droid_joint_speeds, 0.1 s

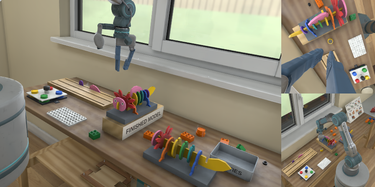R joints 5 32 103 0 45 -59, 573 -45 228, 0 0 -100, -81 58 0, 16. Torso joints 202. Base. Camera -80 -763 481, 70 62 -35, 69 -72 10

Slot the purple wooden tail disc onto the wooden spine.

[-0.44, 0.12, -0.13, -0.02, 0.06, 0.09, 0.82, 0.000, 0.000, 0.000, 0.00]
